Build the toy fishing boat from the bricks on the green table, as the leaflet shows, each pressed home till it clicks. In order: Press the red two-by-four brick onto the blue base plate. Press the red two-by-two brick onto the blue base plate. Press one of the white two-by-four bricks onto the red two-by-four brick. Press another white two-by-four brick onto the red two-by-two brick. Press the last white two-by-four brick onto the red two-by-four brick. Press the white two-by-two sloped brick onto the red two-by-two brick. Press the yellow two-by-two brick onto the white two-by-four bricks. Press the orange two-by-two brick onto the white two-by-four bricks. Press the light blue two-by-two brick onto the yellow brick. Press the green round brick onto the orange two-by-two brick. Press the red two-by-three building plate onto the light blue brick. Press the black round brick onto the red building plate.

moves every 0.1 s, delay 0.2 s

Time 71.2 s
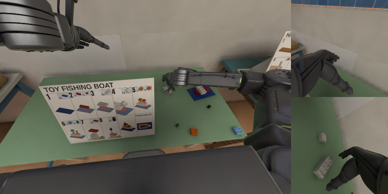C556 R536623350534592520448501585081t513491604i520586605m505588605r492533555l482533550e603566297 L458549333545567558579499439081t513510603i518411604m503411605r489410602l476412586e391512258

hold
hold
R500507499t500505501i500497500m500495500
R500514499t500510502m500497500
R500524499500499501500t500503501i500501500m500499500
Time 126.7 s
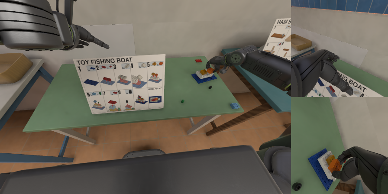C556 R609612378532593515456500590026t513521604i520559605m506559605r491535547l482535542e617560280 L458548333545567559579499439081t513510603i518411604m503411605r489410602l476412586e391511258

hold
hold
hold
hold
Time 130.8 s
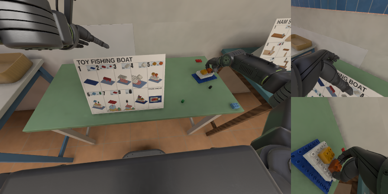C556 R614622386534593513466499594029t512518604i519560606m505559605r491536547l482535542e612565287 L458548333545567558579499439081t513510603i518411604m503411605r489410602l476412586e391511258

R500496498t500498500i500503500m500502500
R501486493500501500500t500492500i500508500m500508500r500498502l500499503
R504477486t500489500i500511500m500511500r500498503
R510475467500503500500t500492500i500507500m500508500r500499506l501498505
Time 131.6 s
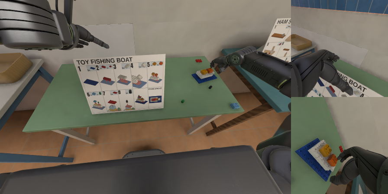C556 R618615376535593512469499595052t512507604i520571605m505571605r491534553l482534548e618562278 L458548333545567558579499439081t513510603i518411604m503411605r489410602l476412586e391511258

R522500425499508499500l501500501
R522504424499508499500
R523508424499508499500
R523514425499508499500l500499501e504486436
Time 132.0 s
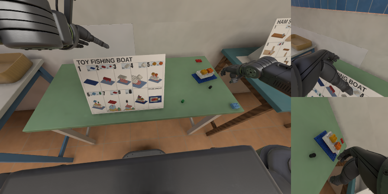C556 R626613350537592509479499598052t512507604i520571605m505571605r491534555l482533549e628557252 L458548333545567558579499439081t513510603i518411604m503411605r489410602l476412586e391512258

R521519429499508499500e500489439
R517522440499507500500
R512524454499505500500
R507518472
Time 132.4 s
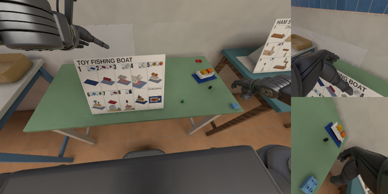C556 R632618331539592506486499599052t512507604i520571605m505571605r491534555l482533550e629554237 L458548333545567558579499439081t513510603i518411604m503411605r489410602l476412586e391512258

R504511485499502500500
R501505494
hold
R500501499500500500500
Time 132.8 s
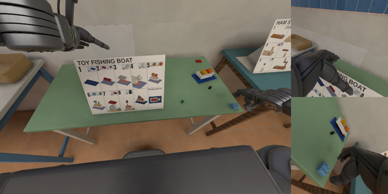C556 R635623322539592504490500599052t512507604i520571605m505571605r491534555l482533550e628553229 L458549333545567558579499439081t513510603i518411604m503411605r489410602l476412586e391512259

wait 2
R499507499t500504500i500497500m500497500
R499515498t501504500i500498500m500498500
R499524498500499500500t501513499i500494500m500494499r500500499l501501498
R499529498t500502500i500499500m500499500r500500501l501500500
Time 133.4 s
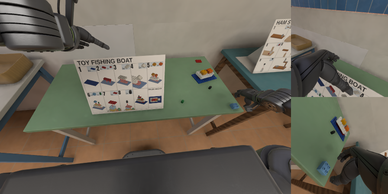C556 R635624321539592504490500599051t512507604i520571605m505571605r491534555l482533550e628553229 L458549333545567558579499439081t513510603i518411604m503411605r489410602l476412586e391512259

R500526499t500510499i500494499m500494499r500500499l500500499
R499519499t500496500i501500500m500501500r500500501l500500501
R500511499i500501500m500501500
Rt500494501
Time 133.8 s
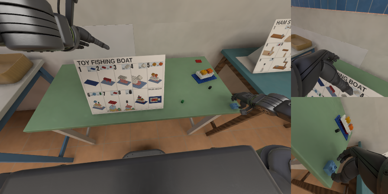C556 R635632321539592504489500599035t513517604i520565605m505565605r491534555l482533549e628555232 L458549333545567558579499439081t513510603i518411604m503411605r489410602l476412586e391512258

Ri500501500
hold
hold
R499502500t500506500i500495500m500495500
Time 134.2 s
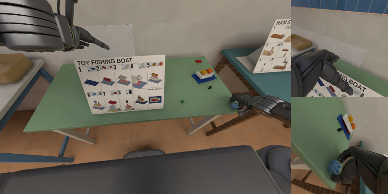C556 R635634321539592504489500599044t513511605i520567605m505567605r491534556l482533550e628555232 L458549333545567558579499439081t513510603i518411604m503411605r489410602l476412586e391512258

R498503500500501499500
Ri500495500m500495500
Rt500505500i500495500m500495500
Rt500505500i500495500m500495500
Rt500505500i500495500m500495500
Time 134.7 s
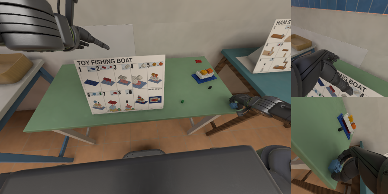C556 R635635321540592504490500599033t513517605i520561605m505562605r491534556l482533550e628555233 L458549333545567558579499439081t513510603i518411604m503411605r489410602l476412586e391512258

Rt500506498i500498499m500498499r500500499
Rt502518495i499493498m500493497r500500498l500500498
Rt503529489i498487496m500488495r500500497
R500498500t503530489i498485496m499486495l501500498
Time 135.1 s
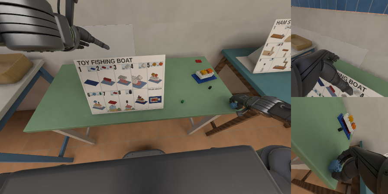C556 R634635321540592504490500599028t513519604i520559605m505559605r492534555l482533550e628555233 L458549333545567558579499439081t513510603i518411604m503411605r489410602l476412586e391512258

R498487504500499500500i498484495m499485494r500500498l501501498
R494475510500498500500t503529489r500500498
R488466522500497501500r500500498l500500498
R481464534500495500500r500500498l500500498
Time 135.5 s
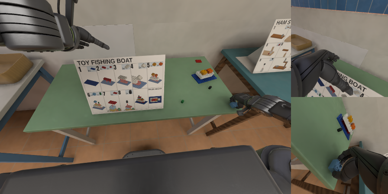C556 R634633322540592504489500599026t513520604i520559605m505559605r492534552l482534547e628555233 L458549333545567558579499439081t513510603i518411604m503411605r489410602l476412586e391512258

R476467545500495500500
R472472551500494500500r500500498l500500498
R470478555500494500500
R469484557500494500500
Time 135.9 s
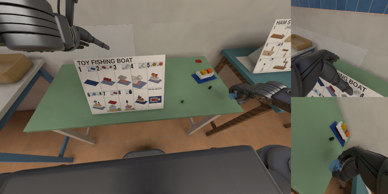C556 R628621334539592506484500599026t513520604i520559605m505559605r492534550l482534545e629555240 L458549333545567559579499439081t513510603i518411604m503411605r489410602l476412586e391512259

R469488559501494500500r500501498l500501499
R469491559501494500500
R468493559501494500500
R468494559501494500500
